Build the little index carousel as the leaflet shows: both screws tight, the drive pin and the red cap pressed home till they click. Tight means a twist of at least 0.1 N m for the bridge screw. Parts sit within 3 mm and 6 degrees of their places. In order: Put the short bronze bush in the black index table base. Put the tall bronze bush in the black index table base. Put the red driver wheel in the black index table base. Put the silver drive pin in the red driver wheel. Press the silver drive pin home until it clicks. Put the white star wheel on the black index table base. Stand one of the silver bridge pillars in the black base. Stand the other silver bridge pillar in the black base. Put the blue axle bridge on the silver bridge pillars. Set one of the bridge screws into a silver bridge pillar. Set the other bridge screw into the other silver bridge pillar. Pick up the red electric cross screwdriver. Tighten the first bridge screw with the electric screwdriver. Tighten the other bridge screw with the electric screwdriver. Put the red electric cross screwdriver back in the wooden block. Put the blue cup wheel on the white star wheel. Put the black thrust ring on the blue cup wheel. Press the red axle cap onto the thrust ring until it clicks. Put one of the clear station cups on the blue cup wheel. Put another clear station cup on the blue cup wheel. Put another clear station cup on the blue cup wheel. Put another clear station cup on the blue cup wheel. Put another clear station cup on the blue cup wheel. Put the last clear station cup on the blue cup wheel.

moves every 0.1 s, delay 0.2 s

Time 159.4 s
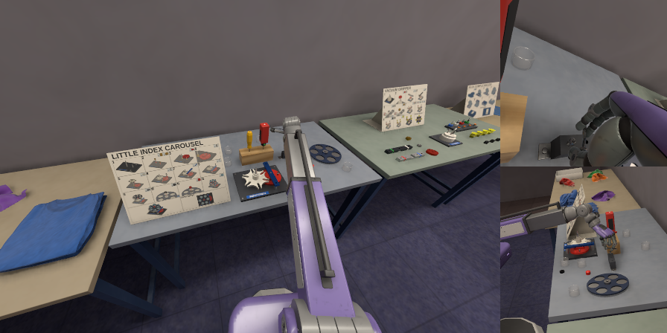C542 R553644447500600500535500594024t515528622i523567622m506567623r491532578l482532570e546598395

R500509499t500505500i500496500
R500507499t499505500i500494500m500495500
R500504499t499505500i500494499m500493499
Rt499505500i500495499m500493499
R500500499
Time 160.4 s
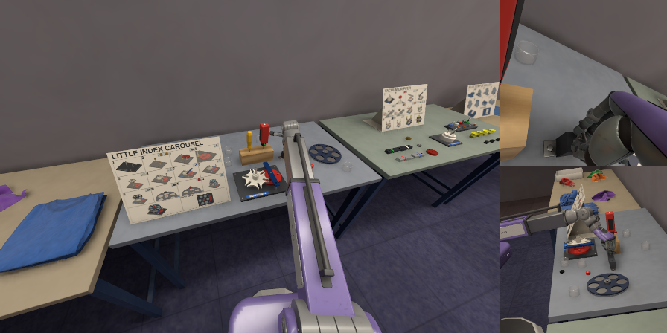C542 R553649447500600500534500594005t515538623i524559622m506557624r491532578l482532570e546602395

Rr500499496l501499496
Rr500499496
Rt500504499r500499496l501499496
Rt500503499r500499496l501500497
Rr500499496l501500497
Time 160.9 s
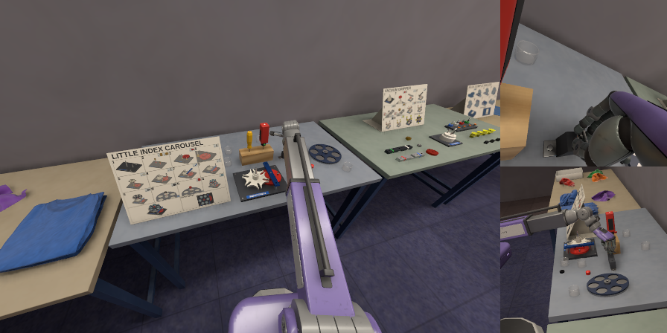C542 R553649447500600500534500594003t516540621i524561622m507557623r491531575l482531567e546602395

R501494499
R501487499r500500497
R501477499
R500470499
R499465496500501500500
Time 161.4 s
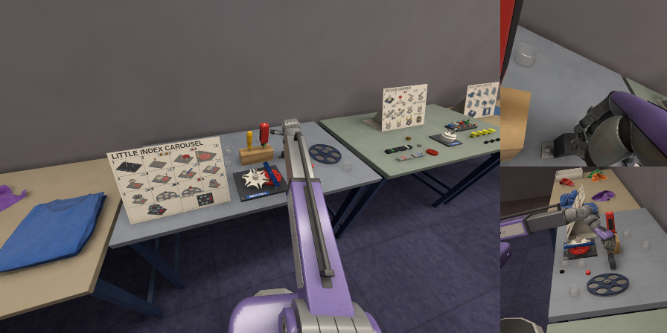C542 R553646447500600500534500594003t516540621i524561622m507557623r492530571l483531563e546600395

R498464491500503500500
R493471477500509500500
R488482463500515500500
R485490455500518500500
R485494453499519500500
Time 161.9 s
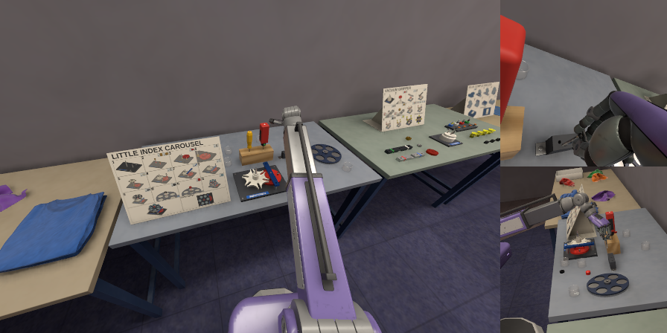C542 R550630441500600500542500591003t516541621i524561622m507557623r492530570l483531563e543587392

R485496453499519500500
R485497453499519500500
R485497453499519500500
R485497453499519500500
R485496453499519500500
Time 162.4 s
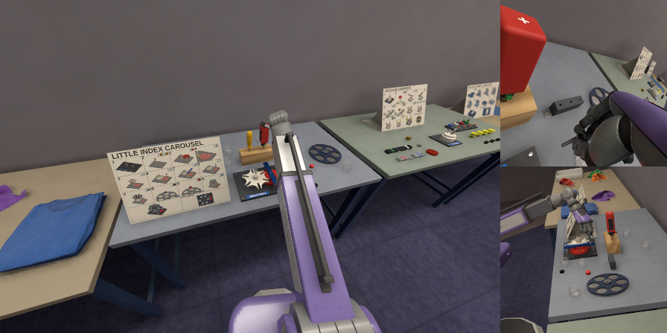C542 R543627417500600500570500572003t516541621i524561622m507556623r492530570l483531563e530585373

R484496453499520500500
R484497454499519500500
R485498454499519500500
R487506459499517500500
R489515465499515500500
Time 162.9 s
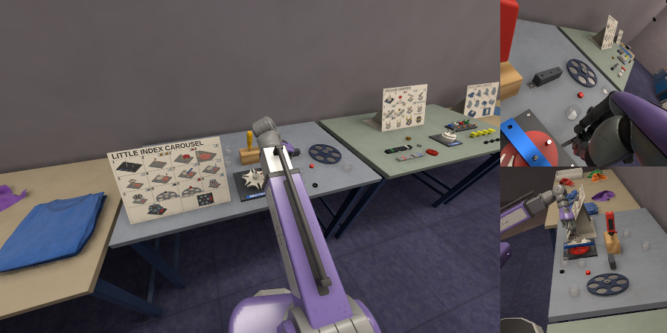C542 R535626396500600501588500547003t516541621i524561622m507556623r492530570l483531563e518584356

R493518478498509500500
R498516491
R500510498
hold
R501500499500500501500
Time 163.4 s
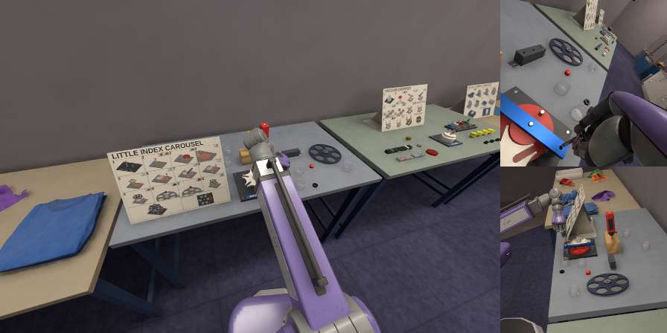C542 R530633382500600500596500528003t516541621i524561622m507556623r492530570l483531563e512590347

hold
hold
hold
R501499500500500501500t499502499r500500498l501500500
R501500500500500502500
R502501500499500503500
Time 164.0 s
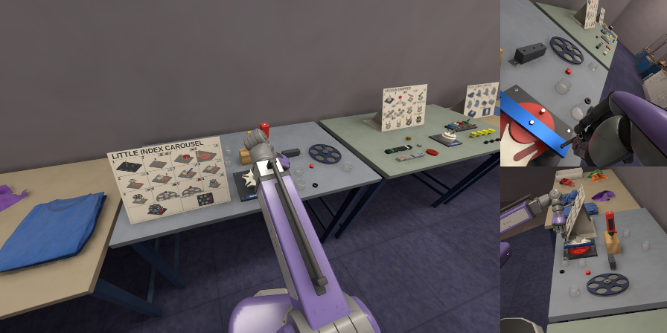C542 R530633381499600500596501528003t516541621i524561622m507556623r492530570l483531563e512591347

R502503500499500504500
R502504500
R501504500500500502500
R501502500
hold
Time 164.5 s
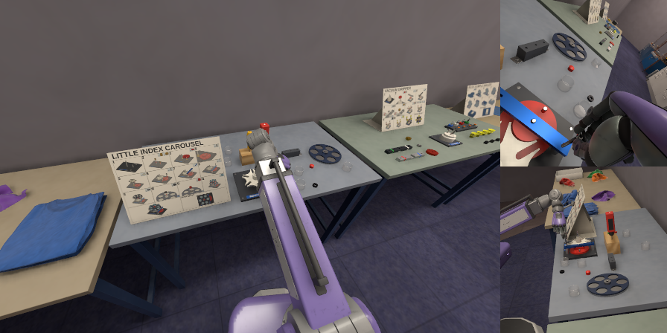C542 R530634382495600499596506528003t515540621i524561622m507556623r492530570l483531562e514591348

hold
hold
R501501501
R500501500
R499500499
R499500498
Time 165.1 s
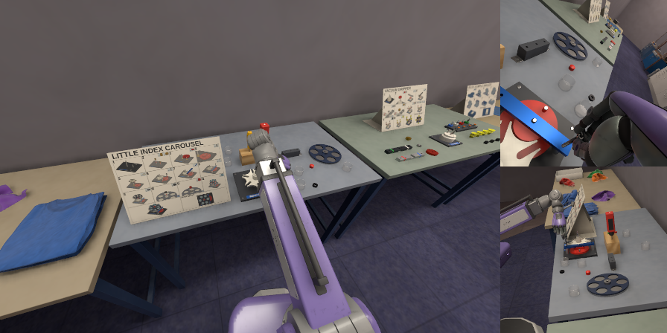C542 R530635382494600499596506528003t515540621i524561622m506556623r492530570l483531562e514591348

R501500497
R503500498
R504500500
R503500501
R501500502i499499500
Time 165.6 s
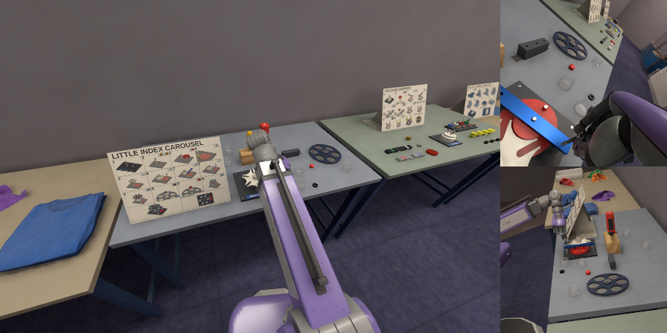C542 R530635381494600499596506528003t515540621i524561622m506556623r492530570l483531562e514591347

hold
R499500501
R499500499
hold
hold
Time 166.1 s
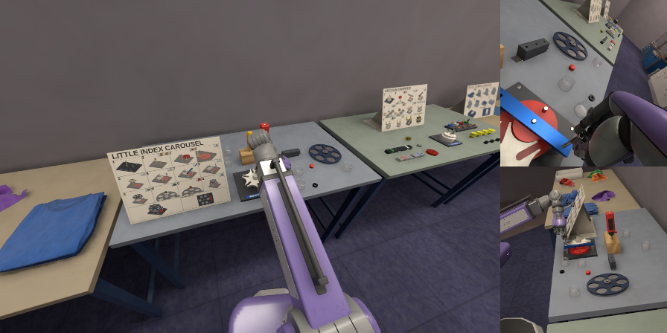C542 R531635382494600499596506528003t515540621i523561622m506556623r492530570l483531562e515591348

R501500499
hold
hold
hold
R501497500
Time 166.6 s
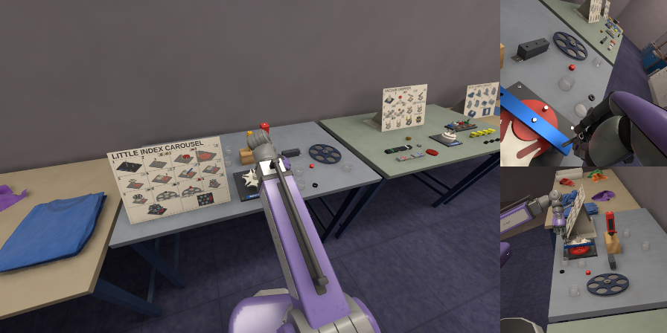C542 R530635382494600499596506528003t515540621i523561622m506556623r492530570l483531562e514591348

R501494500
R501493500
R501493499
hold
hold
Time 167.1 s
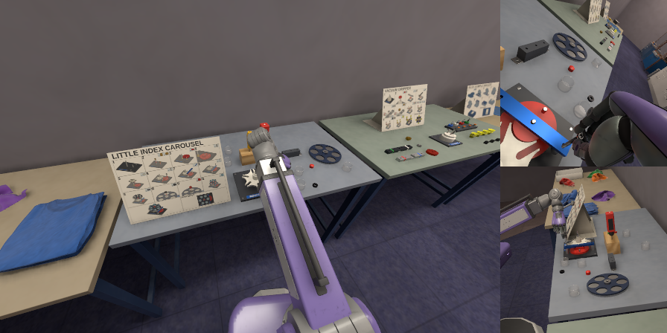C542 R530633382494600499596506528003t515540621i523561622m506556623r492530570l483531562e514590348

hold
R501500500500500499500
R500500499500500496500
R499502499501500494500
R499504499501500493500
R499505499501500494500
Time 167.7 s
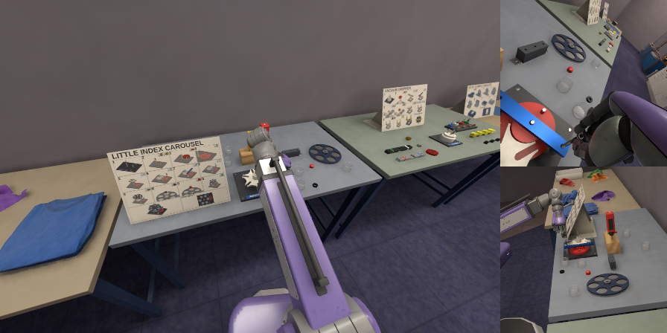C542 R530633382496600499596504528003t515540621i523561622m506556623r492530570l483531562e513590348

R500505499
R501505499500500499500
R501503500
hold
hold
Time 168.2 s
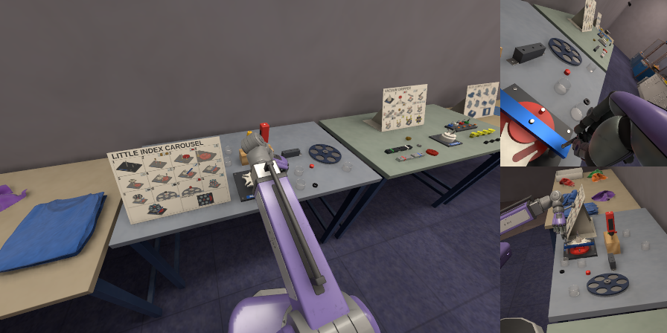C542 R530635381504600500596496528003t515540621i523561622m506556623r492530570l483531562e510594347

hold
R501503499
R501509499
R500516500
R500520500
R501518499
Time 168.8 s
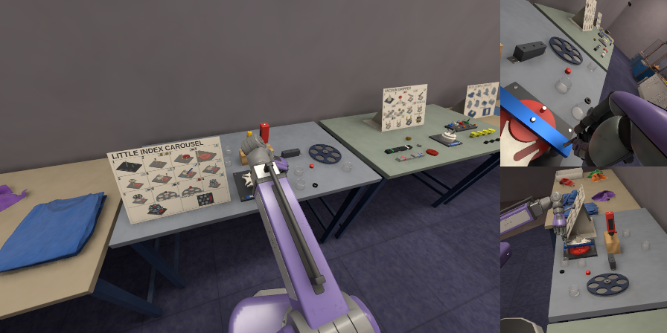C542 R530637381504600500596496528003t515540621i523561622m506556623r492530570l483531562e510595347

R501512499
R501506499
hold
hold
hold
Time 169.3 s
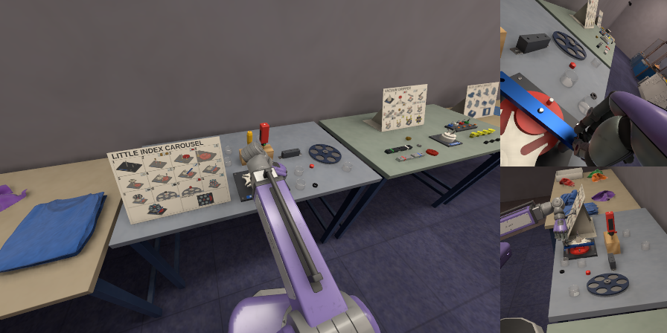C542 R530645381504600500596496528003t515540621i523561622m506556623r492530570l483531562e510602347

Rt500501500m500499500r500500499
R501500500t500500499i500501500m500501500r500500501
Rt500499500r499500500
Ri500501500r500500499
Rt500498500i500501500m500501500r500500499
Ri500502500m500501500
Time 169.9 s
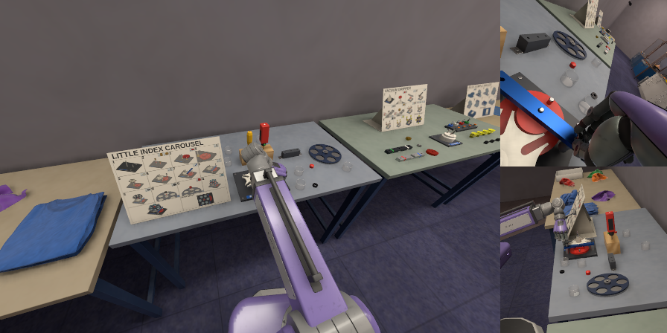C542 R530646381504600500596496528005t515539621i524561622m506557623r492530571l483531562e510602347

R500496499t500494500i500506500m500506499r499500500
R500492500t499489500i500511500m500511499r500501503l500500503
R501490500t499489501i500512501m500511500l500500505
R501491500t500494501i499510501m500509500r500501503
R501494499t500499501i500503501m500501501r499501505l499502506
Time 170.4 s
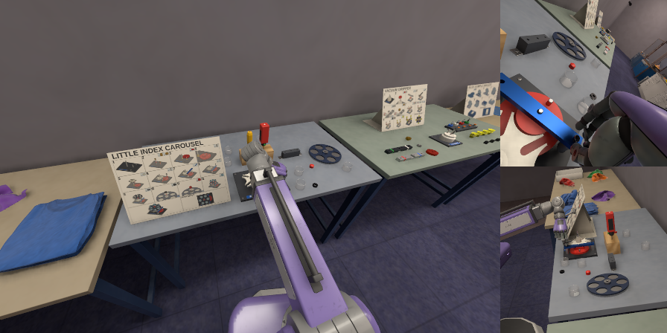C542 R530644381504600500596496528021t515531621i524570622m506565622r492530572l483531564e510601347

Ri500495500m500498500
Rt500501500i500492500m500496500
Rt500502500i500495500m500499500
Rt501506498i500496499m500498499r500499497l501499499
Rt500500499i500497500m500499500r500500499l501500501
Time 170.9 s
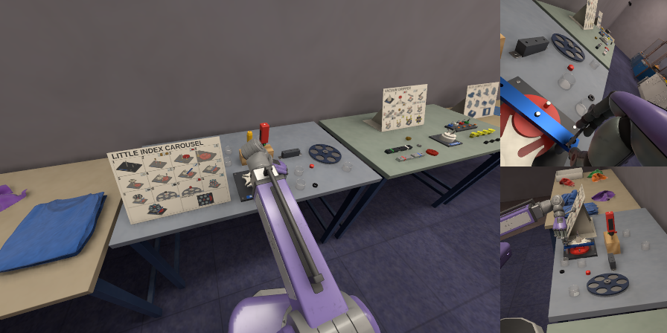C542 R530642381504600500596496528025t515528622i524570623m506567623r491531578l481533570e510599347

Rt500498500
Rm500500501r500500501
hold
hold
hold
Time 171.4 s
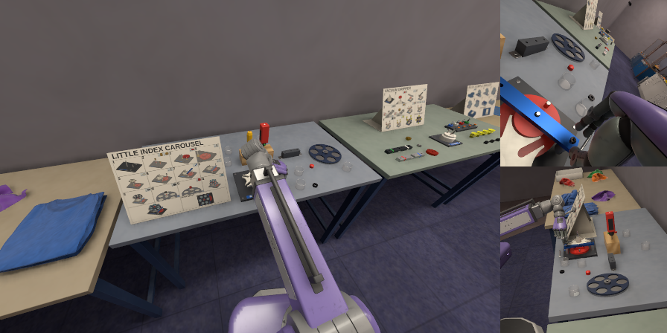C542 R530642381504600500596496528023t515529622i524567623m506566623r491531578l482532570e510599347

hold
hold
hold
hold
Ri500501500
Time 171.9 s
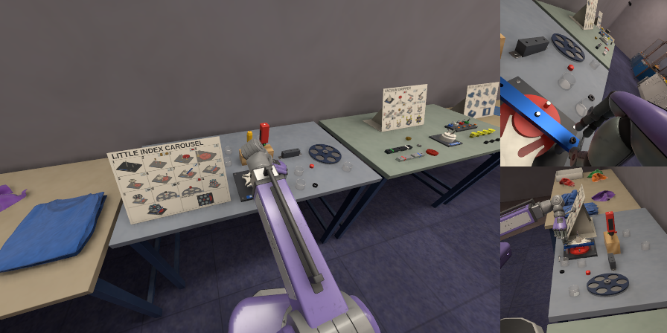C542 R530642381504600500596496528023t515529622i524567623m506566623r491531579l482532570e510599347

Rt499492502i499510501m500495497
Rt500481503i498520500m499483488
Rt500470501i496530497m499474474
Rt500470499i493526495m500477469
Rt500481498i495517496m501487479
Ri496508497
Rt500495499m501498495
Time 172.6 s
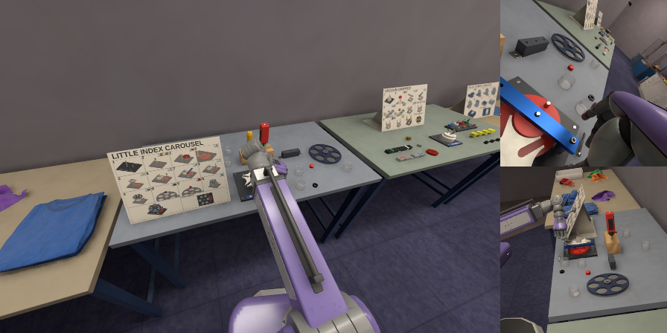C542 R530642381504600500596496528052t515501624i519595621m505541600r491531579l482532570e510599347

Rm500499496
B497500500
B487499500
B473498500
B460498500
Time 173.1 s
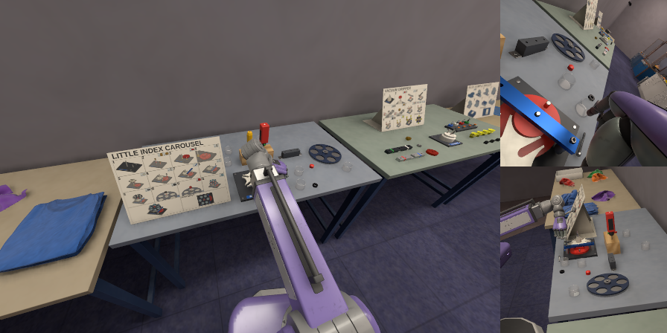C542 R530642381504600500596496528065t515490622i515603619m506536587r491531579l482532570e510599347

B449498500
B444497501
B443497501
B447497500
B455498500
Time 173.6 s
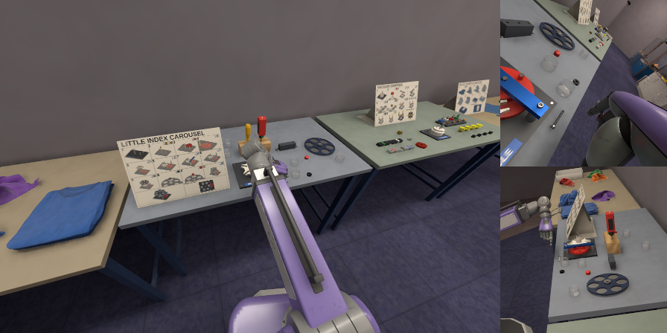C542 R531641381504600500596496528065t515490622i515603619m506536587r491531579l482532570e511598346

B466498500
B480499500
hold
hold
hold
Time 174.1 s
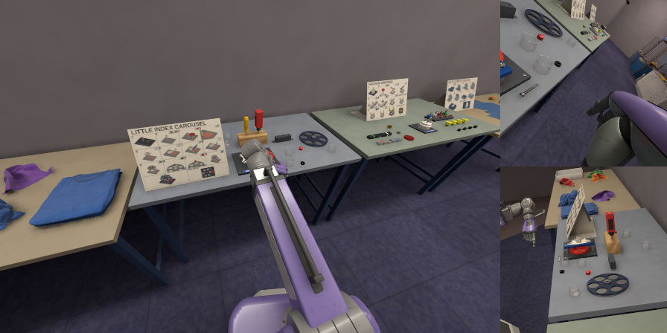C541 R530637385504600500596496528065t515490622i515603619m506536587r491531579l482532570e510594351

hold
R501499501500498500500t500501500
R502500504499495500500t500502500i500499501
R503501507498490499500r500500499
R503502509498486498500t500505501i500495502m500499497r500499497l501500498
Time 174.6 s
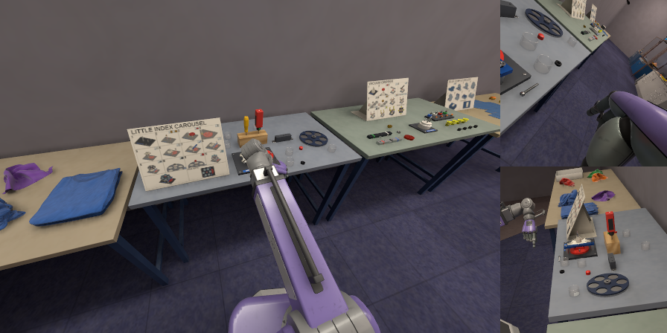C542 R530637386504600500596496529065t515490622i515603619m506536587r491531579l482532570e510594351

R503502512498483498500t500502500i500498501m501500500r500500499l500500501
R504501513498482498500t500503499i500496501m500500501l500500501
R504501513498481497500t500502499i500496501
R503502513498481497500t500504500
R503502513498481497500t500505500
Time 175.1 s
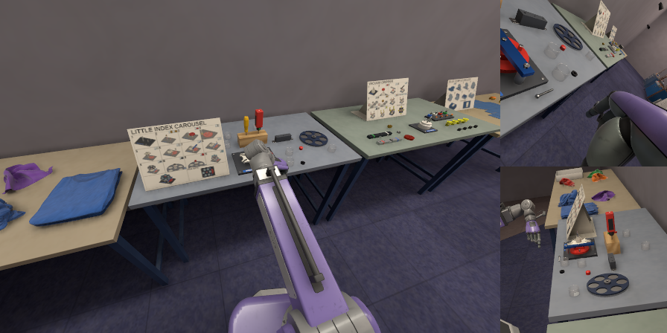C542 R531638391508600497585495552058t515494622i516599620m507536586r491531578l482532570e513595351

R504502513498481497500t500505500i499496501
R504502513499481497500t500504500i499494501
R503502513499481497500t500504500i500493497
R503501513499481497500t500504499i500494495
R504502513500481496500t500505497i500495492
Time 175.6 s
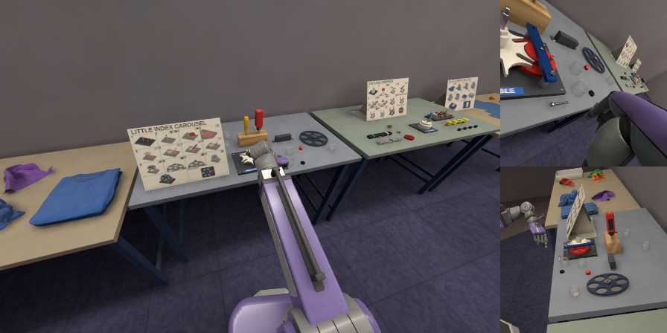C542 R531644395514599496564494576050t515500622i515594621m506536587r491531578l482532570e516601349

R504502512500482496500t500507491i500496493
R504502512500482496500t500504494i500495493
R503502512500481497500t500503494i501496493
R503502512501481497500t500504494i501495493
R504502512501481497500t500506492i501496495
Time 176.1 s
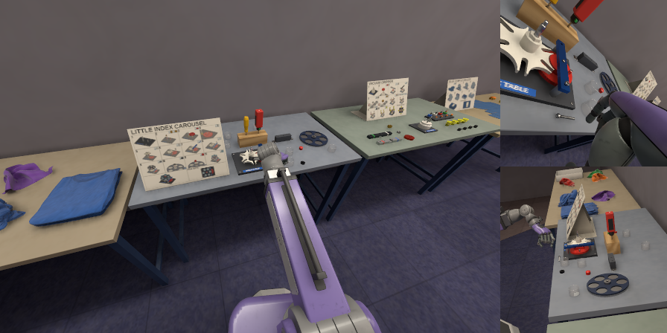C542 R533645403523597501532492595036t515509615i515584612m506536587r491531578l482532570e522603350

R504502512501481496500t501506494i501495497
R504502512502482496500t501505496i501496499
R503502512502483497500t501505498i501495500
R504503511501484498500t501505498i501495500
R503505510501485498500t500504498i500495500
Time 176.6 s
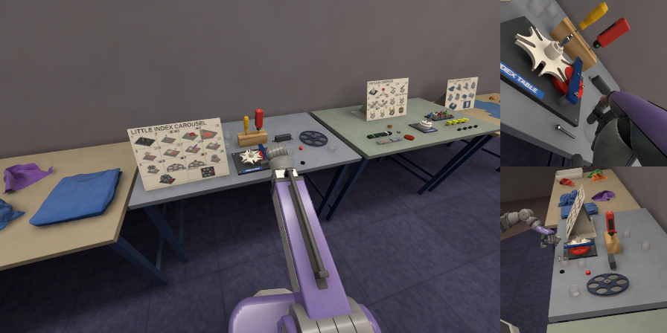C542 R535647410527596511497490599025t516516607i517577605m506536587r491531578l482532570e529605352

R503506508502487498500t501504498i500495500
R502507507502488498500t501504499i500495500
R502508505501491499500t501505500i501495500
R502510504501493499500t501506500i501495500
R502511502501496499500t500504500i500495500
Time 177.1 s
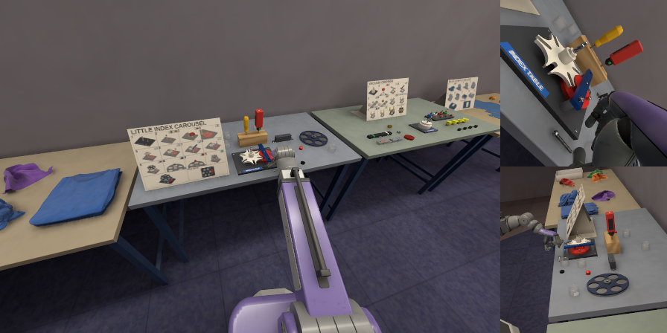C542 R536649415528594520471488595014t517523604i517569605m506536587r491531578l482532570e535608355

R501512501501497500500i500496499
R501513500t500502500
R501512500t500503500
R501507499t500504500
Rt500501499i500498499m500500499l501500500
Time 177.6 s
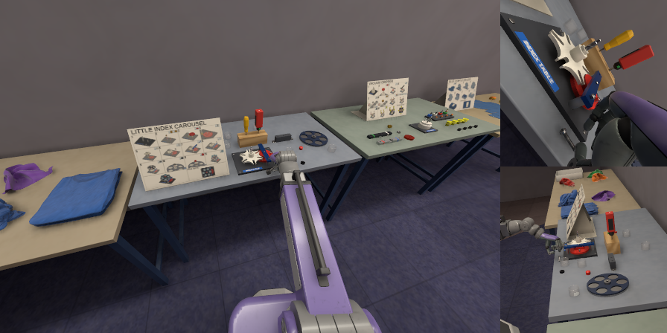C542 R536656417527593523464488592006t517529604i518563605m506536587r491531578l482532570e537614356

R500500499t500501499i500497499m500499497r500499496l501500497
Rt500501499m500498496l502499496
Ri500498499m500498496r500499496
Rt500501501i500502501m500501502r500500502l500501502
Rr500501503l500501502
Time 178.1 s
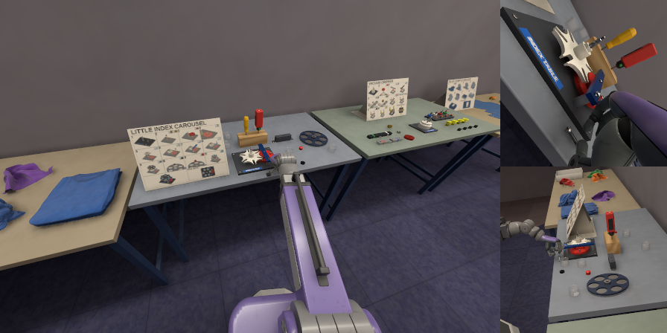C542 R536658417527593523464487592000t517532603i519561604m506535584r491531575l482531567e537615355

R502500501499501501500i499503502l500501502
R504501502498502503500l500501502
R507502503496503506500
R509503503495504508500i500500499
R507504504495504507500i500499499l500500501
R504507503496503504500
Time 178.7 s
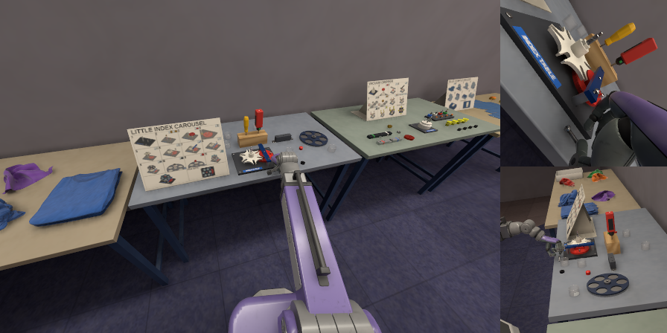C542 R538658417523595520467489594001t517533604i518563605m506536586r491532578l482532569e539615357

R501508502497501501500
R498509500497500500500
R497507499498500499500
R497505499498500499500
hold
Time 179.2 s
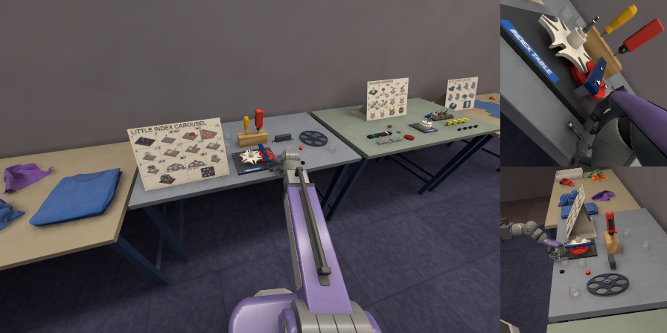C542 R539662419518598512471493596001t517533604i518563605m506536586r491532579l482532570e541616362

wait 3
Ri500501501
R501501499
R501501498
R500499500
R500499500
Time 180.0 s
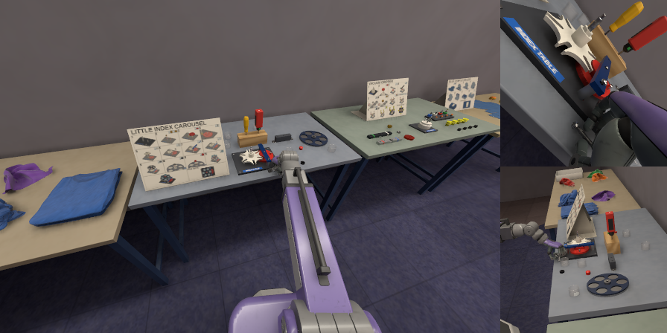C542 R538664418519598510471495596001t517533604i518562604m506536586r491532579l482532570e540617363

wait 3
Ri499501500
hold
R501500499
R501500498
R501500497
R501501497
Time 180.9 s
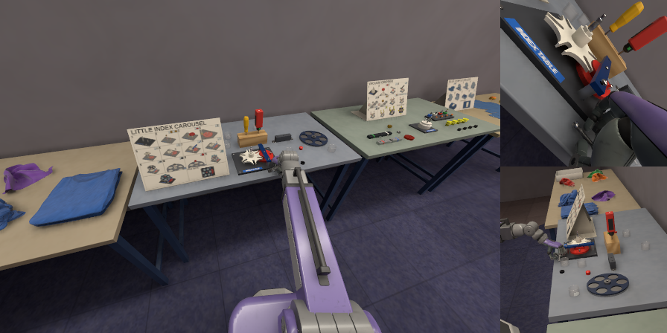C542 R538664418519598510471495596001t517533604i518563605m506536586r491532579l482532570e540617362

R501501497
R501501497i500499500
hold
hold
Rt500499500
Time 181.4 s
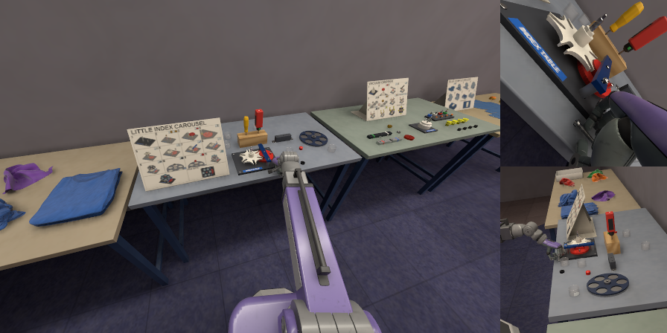C542 R538664417519598510471495596001t517534604i518563604m506536586r491532579l482532570e541617361

hold
Rt500501500i500498500
Rt500505500i501496499
Ri501496499
Ri500496499
Ri500496499
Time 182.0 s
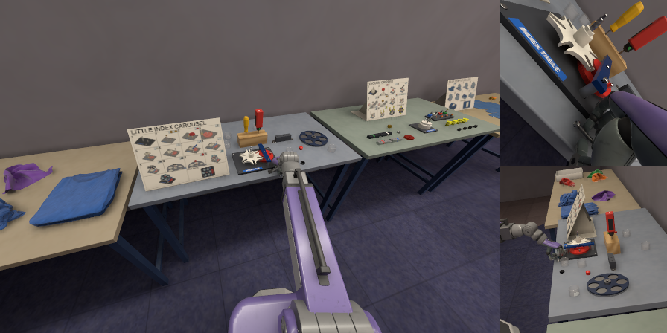C542 R538664417519598510471495596000t517534604i518561604m506536586r491532579l482532570e541617361

Ri500496500
Rt500502501i500496500
Rt500503500i500496499
R500501500t500502501i500499500
Rt501500499i501498499m500500499r500499498
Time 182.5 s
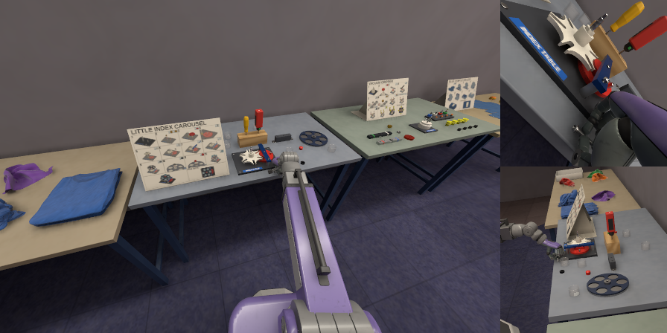C542 R538664417519598510471495596000t517539604i519555603m506536586r491532579l482532570e541617361

Rt501502498i501497498m500499496r500499496l501499496
Rm500498496
Rt501504499i500496498m500498496r500499496l502499496
Rm500498496r500499496l501500496
Rm500499496r500499496l501500496
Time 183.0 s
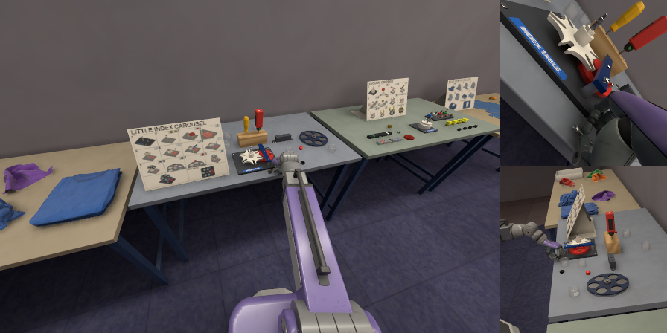C542 R538665417519598510471495596000t517539603i520554602m506535583r491531576l482532567e540617361

Rm500499496r500499496l501499496
R501498500m500499496r500499496l501500496
R501495500m500499496r500499496
R502493500t501503498m500499496r500499496
R502491500m500500497r500500496
